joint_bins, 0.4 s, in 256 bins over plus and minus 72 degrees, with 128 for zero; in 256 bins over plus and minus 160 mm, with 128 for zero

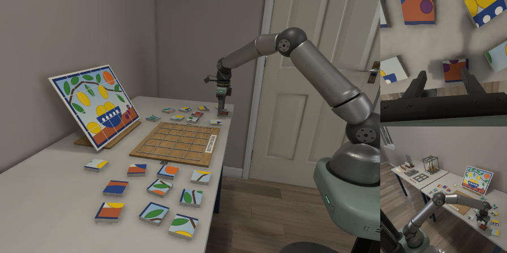R joints 26 43 -17 74 13 65 -42, 541 -370 43, 0 0 -100, -6 -100 0, 66. Torso joints 406. Base. Camera 445 789 415, 20 -90 -38, -97 -23 2

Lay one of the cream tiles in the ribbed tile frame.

130 129 128 126 128 129 126 154 128 128 128 128
